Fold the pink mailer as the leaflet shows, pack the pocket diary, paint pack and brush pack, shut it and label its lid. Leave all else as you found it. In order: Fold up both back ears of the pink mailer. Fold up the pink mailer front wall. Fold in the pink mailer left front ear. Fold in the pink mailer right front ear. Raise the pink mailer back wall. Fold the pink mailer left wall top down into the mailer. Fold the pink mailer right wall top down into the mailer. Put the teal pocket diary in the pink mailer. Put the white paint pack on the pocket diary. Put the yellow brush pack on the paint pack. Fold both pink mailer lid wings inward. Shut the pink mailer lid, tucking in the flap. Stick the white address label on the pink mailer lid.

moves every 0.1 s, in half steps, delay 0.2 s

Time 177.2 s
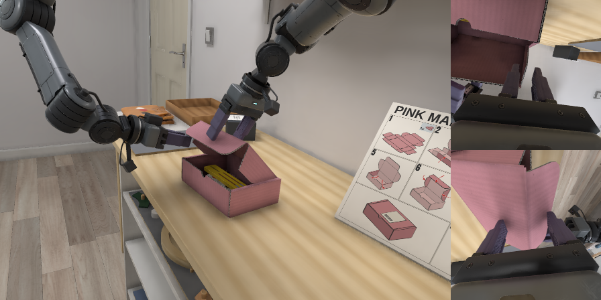C520 R504564440457590511427473437075e547480364 L479572457578530555442501581026e385501456

L517534515475502538500
R500502500500500500496 L513528513477502532500
R500502500502502496500 L505522506486502519500
R500506500505504492489 L500518502
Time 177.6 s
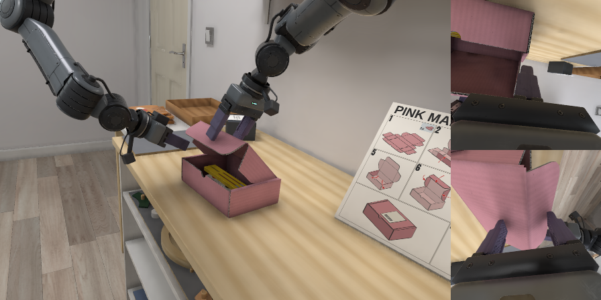C520 R504564440458590511427473437075e547480364 L480578462569553549442500582000e382501463

R502510498509506487500 L498514496
R504514498514508481484 L498510496
R502518496516510477500 L496508498
R500520496518512473492 L494508497
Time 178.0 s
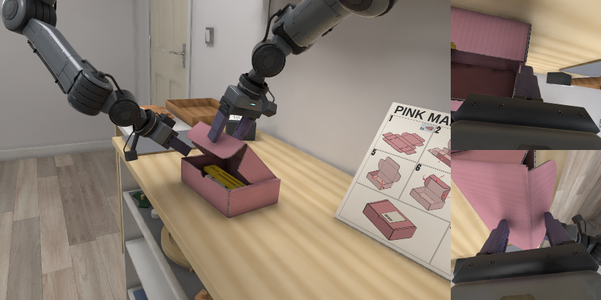C520 R505565440463592515424480438064e546480361 L481582462565562545443500582000e383501465

R502520498520514472500 L494508496
R499524494520514472494 L492510495
R498526496520514472495
R497526494518512473500
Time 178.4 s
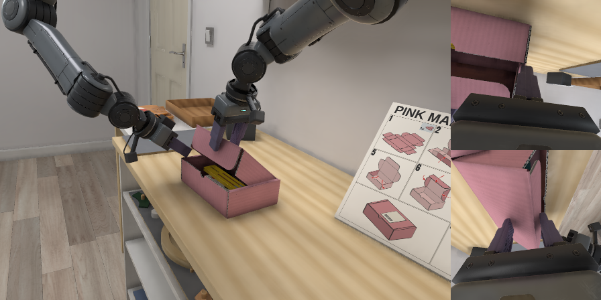C520 R505569440483594530418503443050e543483350 L481582462565561545443500582000e383501465

R497524494516510477500e484510475
R497522492514510481503e489508487
R497520492509508485500
R495520492507506489503
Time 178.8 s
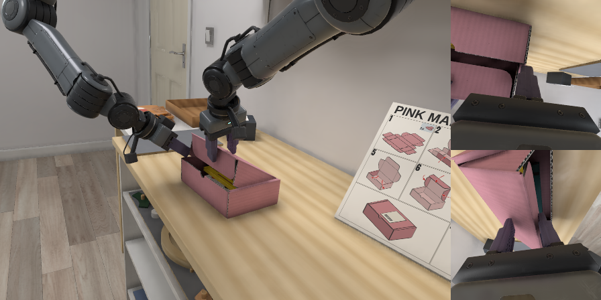C520 R504574439504590544416527453046e538486342 L481583462566560545443501582000e383501464

R495518492505506492500
R495516492503504494500
hold
R499506494500502500500
